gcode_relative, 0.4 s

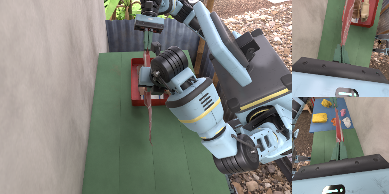R 531 -45 418, 12 82 -56, 98 0 20, 2. L 533 181 417, 17 -48 -86, -98 1 -20, 2. Base. Camera 583 736 974, -4 -68 -73, -100 6 0

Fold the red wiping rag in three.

T1 G91 G1 X10.2 Y-29.0 Z26.6 A-2.5 B-2.9 C-0.5 S0.0
T2 G91 G1 X10.9 Y-29.6 Z32.8 A-7.9 B-2.5 C-1.8 S1.6
